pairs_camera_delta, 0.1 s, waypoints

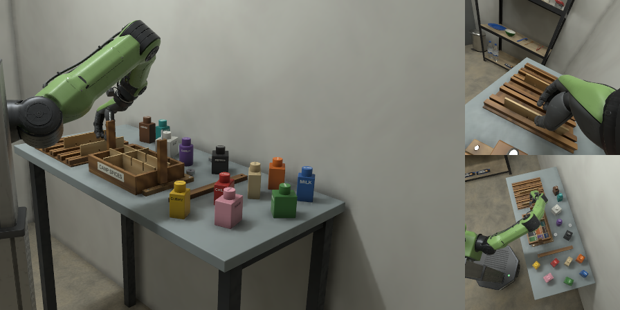R -433 -66 1668, -17 97 17, -72 -25 65, 20, tips 15 29 124, 23 64 126, 6 65 126, -10 40 66. Base. Camera 557, 4 -95 -32

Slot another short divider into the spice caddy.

position x=-1 y=+23 z=+7 rotation rx=+0.8 ry=+1.3 rz=-0.9 grip=+1 thumb thumb_x=-1 thumb_y=+1 thumb_z=+0 index index_x=+0 index_y=+0 index_z=+0 middle middle_x=+0 middle_y=+0 middle_z=+0 ring ring_x=+0 ring_y=+0 ring_z=+0 | base forward=+0 left=+0 turn_left=+0.0
